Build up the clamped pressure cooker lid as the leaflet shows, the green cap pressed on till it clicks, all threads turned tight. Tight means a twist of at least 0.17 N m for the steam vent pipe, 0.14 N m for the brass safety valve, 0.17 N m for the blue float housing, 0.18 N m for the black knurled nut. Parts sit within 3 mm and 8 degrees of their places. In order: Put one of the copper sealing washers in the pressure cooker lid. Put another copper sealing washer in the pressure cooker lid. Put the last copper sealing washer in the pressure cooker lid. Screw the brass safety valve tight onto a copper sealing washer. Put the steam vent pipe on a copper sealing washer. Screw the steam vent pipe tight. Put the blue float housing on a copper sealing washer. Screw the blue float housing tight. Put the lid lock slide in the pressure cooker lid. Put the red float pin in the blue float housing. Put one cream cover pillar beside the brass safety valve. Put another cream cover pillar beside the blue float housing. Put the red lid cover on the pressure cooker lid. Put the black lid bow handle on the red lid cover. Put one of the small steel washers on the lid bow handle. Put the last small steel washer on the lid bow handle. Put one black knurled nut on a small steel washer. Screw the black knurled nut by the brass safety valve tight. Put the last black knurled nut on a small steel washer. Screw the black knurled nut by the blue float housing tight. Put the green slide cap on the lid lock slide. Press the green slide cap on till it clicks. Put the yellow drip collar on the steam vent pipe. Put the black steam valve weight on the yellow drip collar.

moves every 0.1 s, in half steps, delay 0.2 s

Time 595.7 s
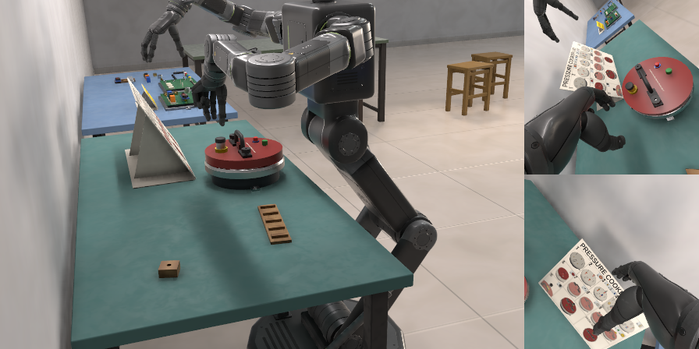C520 R421564707500600500419500441096t515488623i521606624m504606625r487607622l472604602e485547777 L465595625500600500546500411060t515491625i524416625m506416625r490459566l479461560e503554530

done
